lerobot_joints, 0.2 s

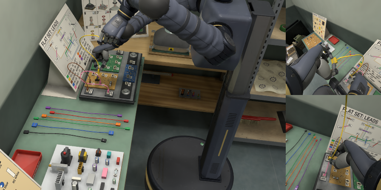R joints 56 23 -72 105 24 -77 89, 552 16 954, 7 33 -94, 99 -14 2, 0, tips 15 36 124, 17 54 125, 7 44 64, -9 41 58, -21 40 52. L joints 130 21 -119 115 -93 85 -17, 512 97 1154, 33 -23 -92, -38 -92 9, 8, tips 18 -32 106, 17 -65 107, 6 -45 62, -10 -42 56, -22 -42 51. Torso joints 756. Base. Camera 307 1279 1899, 1 -76 -65, -99 -8 7
{"right_j1.pos": 55.5, "right_j2.pos": 23.2, "right_j3.pos": -71.7, "right_j4.pos": 104.6, "right_j5.pos": 24.2, "right_j6.pos": -77.3, "right_j7.pos": 88.9, "right_grip.pos": 0, "right_thumb_x.pos": 15.0, "right_thumb_y.pos": 36.0, "right_thumb_z.pos": 123.7, "right_index_x.pos": 16.6, "right_index_y.pos": 54.0, "right_index_z.pos": 125.1, "right_middle_x.pos": 6.7, "right_middle_y.pos": 44.1, "right_middle_z.pos": 64.4, "right_ring_x.pos": -9.5, "right_ring_y.pos": 40.7, "right_ring_z.pos": 57.6, "right_little_x.pos": -21.4, "right_little_y.pos": 40.4, "right_little_z.pos": 52.2, "left_j1.pos": 130.2, "left_j2.pos": 21.1, "left_j3.pos": -118.7, "left_j4.pos": 115.2, "left_j5.pos": -93.1, "left_j6.pos": 85.4, "left_j7.pos": -17.3, "left_grip.pos": 8, "left_thumb_x.pos": 17.8, "left_thumb_y.pos": -32.4, "left_thumb_z.pos": 106.1, "left_index_x.pos": 17.4, "left_index_y.pos": -65.4, "left_index_z.pos": 107.4, "left_middle_x.pos": 6.0, "left_middle_y.pos": -45.3, "left_middle_z.pos": 62.4, "left_ring_x.pos": -10.5, "left_ring_y.pos": -42.3, "left_ring_z.pos": 55.8, "left_little_x.pos": -22.0, "left_little_y.pos": -41.9, "left_little_z.pos": 50.9, "t1.pos": 756.3, "forward.pos": 0.0, "left.pos": 0.0, "turn_left.pos": 0.0}

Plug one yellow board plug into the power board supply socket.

{"right_j1.pos": 54.4, "right_j2.pos": 32.9, "right_j3.pos": -69.8, "right_j4.pos": 108.7, "right_j5.pos": 28.9, "right_j6.pos": -72.1, "right_j7.pos": 85.2, "right_grip.pos": 0, "right_thumb_x.pos": 16.5, "right_thumb_y.pos": 47.1, "right_thumb_z.pos": 119.9, "right_index_x.pos": 18.1, "right_index_y.pos": 43.7, "right_index_z.pos": 121.2, "right_middle_x.pos": 6.7, "right_middle_y.pos": 45.1, "right_middle_z.pos": 63.2, "right_ring_x.pos": -10.5, "right_ring_y.pos": 41.3, "right_ring_z.pos": 57.0, "right_little_x.pos": -21.1, "right_little_y.pos": 40.5, "right_little_z.pos": 52.0, "left_j1.pos": 123.9, "left_j2.pos": 23.7, "left_j3.pos": -121.0, "left_j4.pos": 115.2, "left_j5.pos": -103.4, "left_j6.pos": 74.5, "left_j7.pos": -25.2, "left_grip.pos": 0, "left_thumb_x.pos": 18.4, "left_thumb_y.pos": -36.7, "left_thumb_z.pos": 104.4, "left_index_x.pos": 18.1, "left_index_y.pos": -60.5, "left_index_z.pos": 105.3, "left_middle_x.pos": 6.1, "left_middle_y.pos": -44.9, "left_middle_z.pos": 62.7, "left_ring_x.pos": -10.7, "left_ring_y.pos": -42.6, "left_ring_z.pos": 55.6, "left_little_x.pos": -21.5, "left_little_y.pos": -41.9, "left_little_z.pos": 50.8, "t1.pos": 754.7, "forward.pos": 0.0, "left.pos": 0.0, "turn_left.pos": 0.0}
